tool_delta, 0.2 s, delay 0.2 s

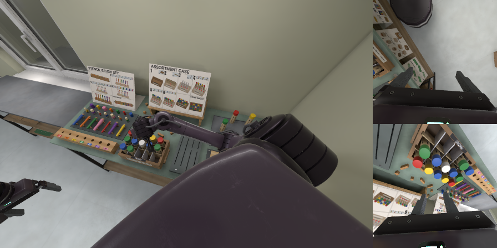R -211 563 363, -27 82 50, -88 -1 -47, 42. L -555 565 48, 0 100 0, -76 0 -65, 110. Base. Head -41 54. Camera 1633, 0 81 58, 100 0 0

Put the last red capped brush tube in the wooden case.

R512400489507500509500 L500500500 B500500500
